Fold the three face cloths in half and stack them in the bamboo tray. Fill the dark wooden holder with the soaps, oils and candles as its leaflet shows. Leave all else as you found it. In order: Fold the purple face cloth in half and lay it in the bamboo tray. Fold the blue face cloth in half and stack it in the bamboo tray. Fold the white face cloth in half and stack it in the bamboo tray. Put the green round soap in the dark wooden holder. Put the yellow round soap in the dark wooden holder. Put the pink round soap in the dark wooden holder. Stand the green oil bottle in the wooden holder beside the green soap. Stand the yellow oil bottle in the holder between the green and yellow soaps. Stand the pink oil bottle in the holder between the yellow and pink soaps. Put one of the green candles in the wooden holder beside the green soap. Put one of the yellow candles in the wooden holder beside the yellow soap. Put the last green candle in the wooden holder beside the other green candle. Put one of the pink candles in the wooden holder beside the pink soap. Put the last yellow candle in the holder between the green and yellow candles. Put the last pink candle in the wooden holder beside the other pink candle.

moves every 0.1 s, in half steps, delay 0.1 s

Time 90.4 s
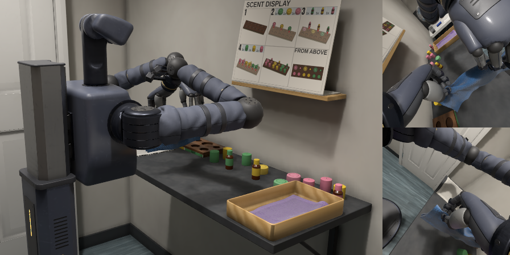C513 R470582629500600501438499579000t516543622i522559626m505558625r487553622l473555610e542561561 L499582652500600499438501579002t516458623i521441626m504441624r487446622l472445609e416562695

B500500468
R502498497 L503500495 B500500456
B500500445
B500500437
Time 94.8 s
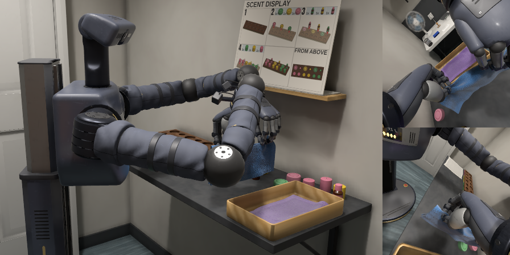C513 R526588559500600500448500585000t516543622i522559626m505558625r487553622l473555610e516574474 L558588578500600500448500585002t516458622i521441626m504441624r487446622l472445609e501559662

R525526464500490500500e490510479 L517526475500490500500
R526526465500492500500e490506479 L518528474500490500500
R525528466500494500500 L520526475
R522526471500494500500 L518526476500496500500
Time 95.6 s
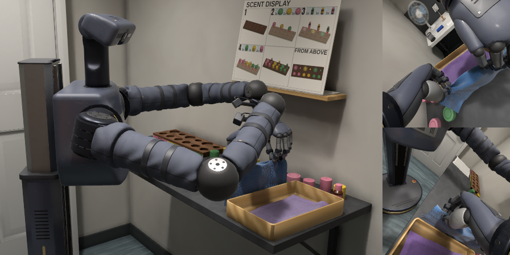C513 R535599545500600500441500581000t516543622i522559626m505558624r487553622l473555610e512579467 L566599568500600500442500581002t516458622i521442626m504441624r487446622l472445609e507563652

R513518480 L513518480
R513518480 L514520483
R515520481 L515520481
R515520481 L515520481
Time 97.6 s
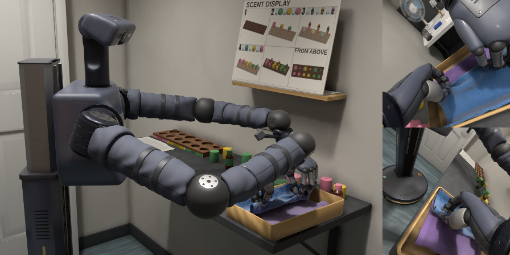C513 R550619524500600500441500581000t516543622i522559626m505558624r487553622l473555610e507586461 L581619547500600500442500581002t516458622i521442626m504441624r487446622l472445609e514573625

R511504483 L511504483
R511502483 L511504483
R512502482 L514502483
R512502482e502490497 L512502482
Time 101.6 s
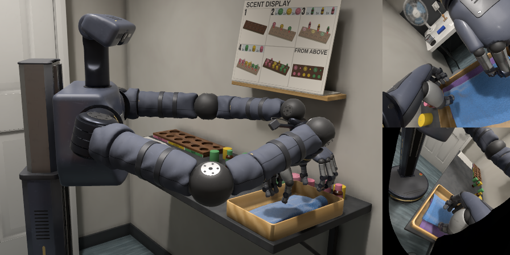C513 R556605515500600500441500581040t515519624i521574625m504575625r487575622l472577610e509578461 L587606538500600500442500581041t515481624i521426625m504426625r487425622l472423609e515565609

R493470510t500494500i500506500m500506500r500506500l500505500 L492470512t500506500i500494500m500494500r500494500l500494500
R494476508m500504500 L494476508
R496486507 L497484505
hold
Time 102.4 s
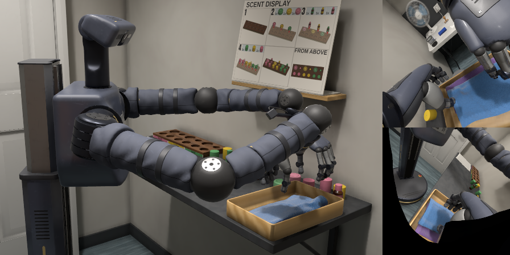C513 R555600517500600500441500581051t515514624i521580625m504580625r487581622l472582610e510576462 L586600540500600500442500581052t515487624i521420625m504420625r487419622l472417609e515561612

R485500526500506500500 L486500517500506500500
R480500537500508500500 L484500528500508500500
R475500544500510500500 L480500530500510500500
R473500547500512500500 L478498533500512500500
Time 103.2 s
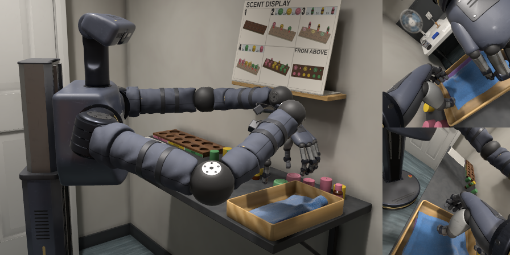C513 R545600537500600499455501589051t515514624i521580625m504580625r487581622l472582610e510579463 L577600553500600500455500590052t515487624i521420625m504420625r487419622l472417609e513564632

R462500566502516501500 L469500546502516501500
R460500570500518500500 L467500548501516503500
R458500573500518500500 L466500550499516502500
R458500573501516498500 L464500553500518500500e482504551
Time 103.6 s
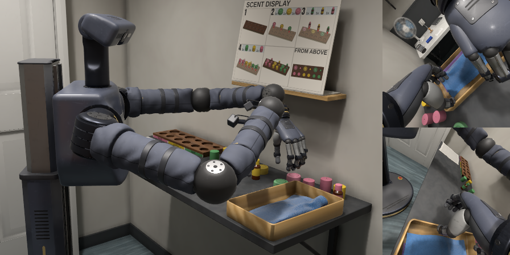C513 R537600550500600499466501594052t515514624i521580625m504580625r487581622l472582610e511579465 L571600563500600500465500594052t515487624i521420625m504420625r487419622l472417609e511566640

R458500573503516499500 L464498553500518500500
R458498573502518501500 L465498551500518500500
R458498573500518500500 L466500550501518503500
R459500571500518500500e516488540 L466502550501516503500
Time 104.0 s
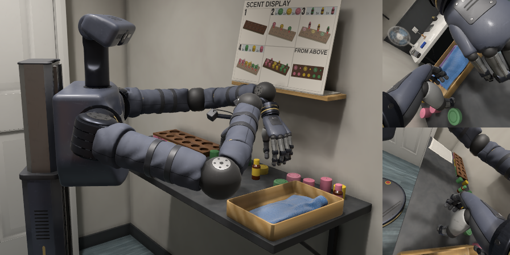C513 R527600569500600500480500598052t515514624i521580625m504580625r487581622l472582610e516579475 L563600576500600500480500598052t515487624i521420625m504420625r487419622l472417609e506568654

R460500570500516500500 L466502550500516500500
R461500568501516498500 L467500548500516500500
R463500565503516499500 L469500546502516501500
R467500560502514501500 L471500543501516503500
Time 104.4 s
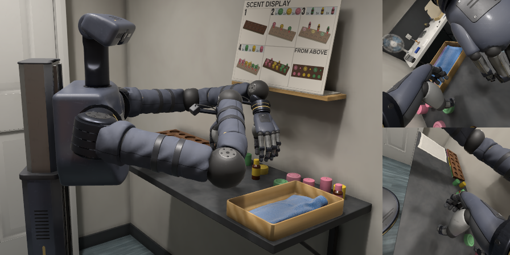C513 R519600584500600500492500600052t515514624i521580625m504580625r487581622l472582610e519577485 L556600586501600500492500600052t515487624i521420625m504420625r487419622l472417609e501570663

R466500557500514500500 L473500540499514502500
R470500552501512498500 L475500536500512500500
R473500547501510498500 L478500533500510500500e483498522
R478500540500510500500 L481500528502510501500e485492519
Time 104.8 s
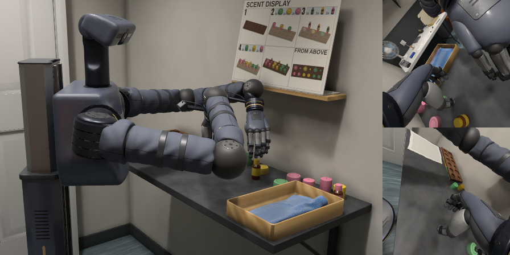C513 R513600596500600500501500600052t515514624i521580625m504580625r487581622l472582610e521575496 L550600595500600500502500600052t515487624i521420625m504420625r487419622l472417609e496571669

R479500534500510500500 L483500525502508501500e488500514
R485500526500508500500 L488498518500506500500e490504510
R488500518 L491500513500506500500e492500509
R493498510 L494500508
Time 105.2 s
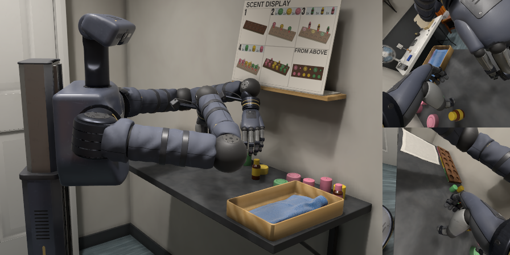C513 R510600602500600500507500600052t515514624i521580625m504580625r487581622l472582610e522574502 L548600599501600500507500600052t515487624i521420625m504420625r487419622l472417609e494570671

hold
R500500500
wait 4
B500500501
B500500504
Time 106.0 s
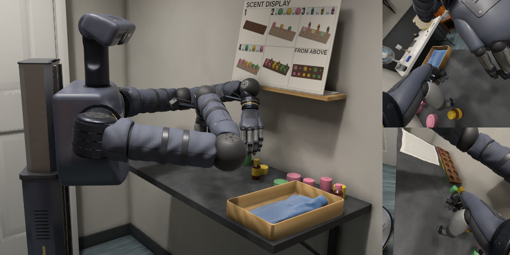C513 R509600602500600500507500600052t515514624i521580625m504580625r487581622l472582610e522574503 L547600600500600500508500600052t515487624i521420625m504420625r487419622l472417609e493570672

B500500506
B500500507
B500500508
B500500508
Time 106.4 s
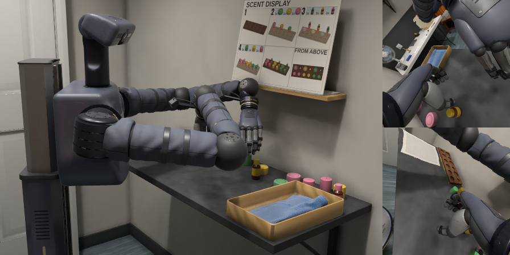C513 R508600604500600500505500600052t515514624i521580625m504580625r487581622l472582610e523574505 L547600602500600500506500600052t515487624i521420625m504420625r487419622l472417609e491570673

B500500507
B500500506
B500500505
hold
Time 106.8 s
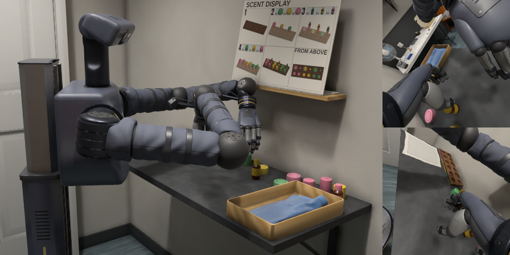C513 R507600606500600500503500600052t515514624i521580625m504580625r487581622l472582610e524574507 L546600604500600500504500600052t515487624i521420625m504420625r487419622l472417609e489570675

hold
hold
hold
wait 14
R495500497 L493500496
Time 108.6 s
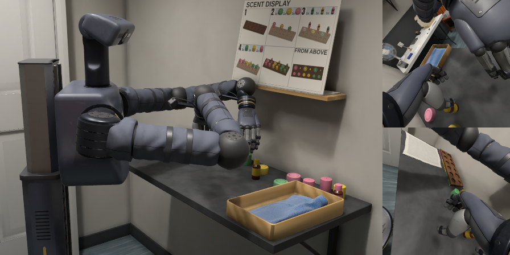C513 R507600606500600500503500600052t515514624i521580625m504580625r487581622l472582610e524574507 L546600605500600500504500600052t515487624i521420625m504420625r487419622l472417609e489570675

R488500492 L487500491
R483500486 L482500488
R481500485 L478500483
R480500484 L476500482
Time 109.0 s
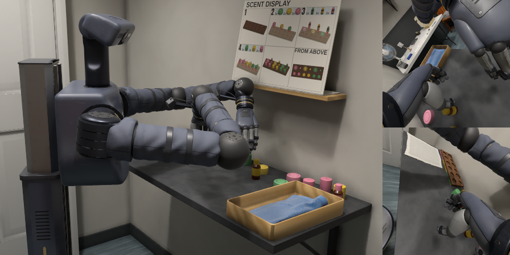C513 R505600604500600500503500600052t515514624i521580625m504580625r487581622l472582610e524574506 L543601603500600500504500600052t515487624i521420625m504420625r487419622l472417609e488570675

R478500483 L476498482
R478498485 L475498483
R480498487 L477500484
R483500489 L482500488
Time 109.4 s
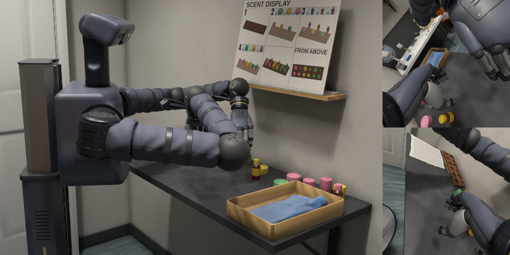C513 R500600601500600500503500600052t515514624i521580625m504580625r487581622l472582610e524574503 L537600599500600501503499600052t515487624i521420625m504420625r487419622l472417609e487571676

R488500492 L488500489
hold
R499500497
hold
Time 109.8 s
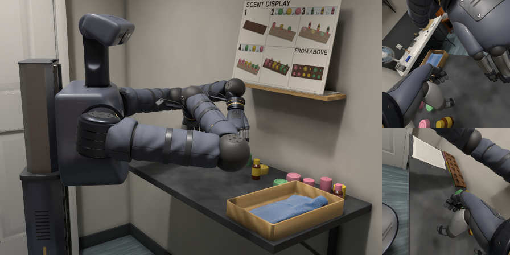C513 R498600599500600500503500600052t515514624i521580625m504580625r487581622l472582610e524574502 L535600597500600500504500600052t515487624i521420625m504420625r487419622l472417609e487571677

hold
hold
B500500505
B500500515
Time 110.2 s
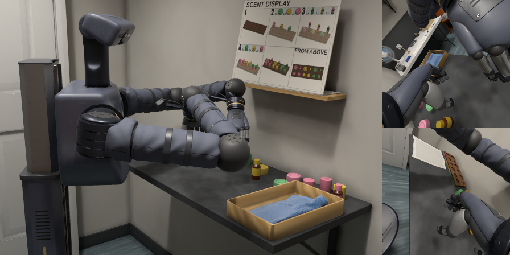C513 R498600599500600500503500600052t515514624i521580625m504580625r487581622l472582610e524574502 L535600597500600500503500600052t515487624i521420625m504420625r487419622l472417609e487571677

R499500502 B500500526
R498500503 L498500503 B500500536
B500500545
B500500554
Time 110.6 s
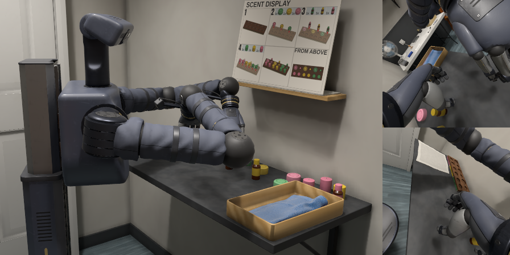C513 R493600607500600500492500600052t515514624i521580625m504580625r487581622l472582610e529574514 L530601609500600500493500600052t515487624i521420625m504420625r487419622l472417609e474571683

L499498502 B500500561
R499500502 B500500568
B500500573
B500500576
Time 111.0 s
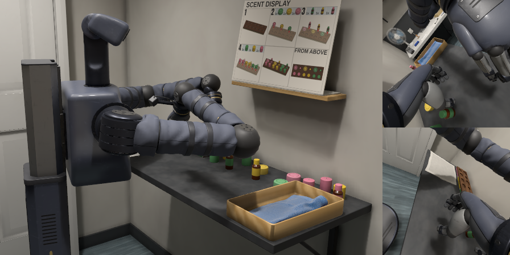C513 R484601620500600500475500597052t515514624i521580625m504580625r487581622l472582610e535574531 L520600628500600500476500597052t515487624i521420625m504420625r487419622l472417609e455571690

B500500578
R498498499 B500500580
B500500579
B500500577
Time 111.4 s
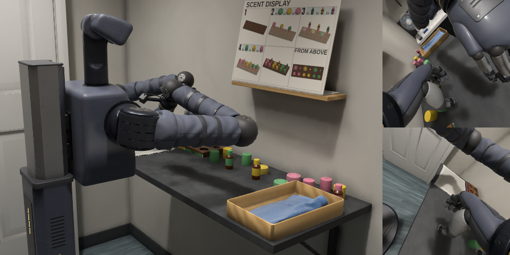C513 R465600635500600500450500587052t515514624i521580625m504580625r487581622l472582610e538574566 L498600653500600500451500587052t515487624i521420625m504420625r487419622l472417609e415571695

B500500574
B500500569
B500500563
B500500556
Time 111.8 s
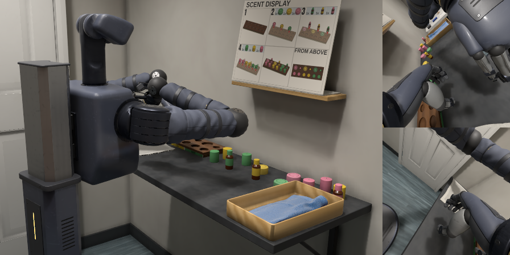C513 R450600642500600500435500576052t515514624i521580625m504580625r487581622l472582610e535574586 L479600666500600500435500576052t515487624i521420625m504420625r487419622l472417609e393571693

B500500547
B500500538
R503500499 B500500528
L503500499 B500500518
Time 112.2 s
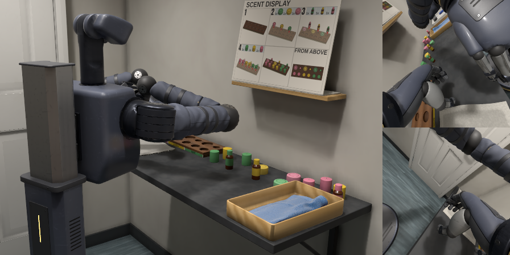C513 R438600646500600500424500566052t515514624i521580625m504580625r487581622l472582610e529574605 L462600673500600500425500566052t515487624i521420625m504420625r487419622l472417609e371571686

B500500508
R503500499 L504500498
hold
hold
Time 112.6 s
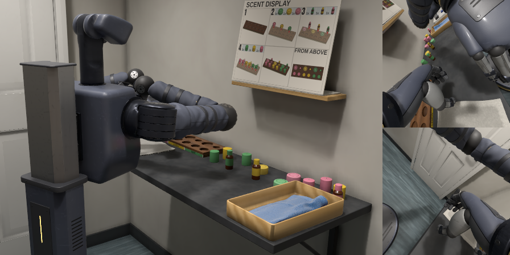C513 R437600646500600500424500564052t515514624i521580625m504580625r487581622l472582610e528574606 L461600674500600500424500565052t515487624i521420625m504420625r487419622l472417609e369571686

hold
R495504514500502500500 L498504511500502500500
R493508529500504500500 L498508525500504500500
R489512541500506500500 L495512535500506500500
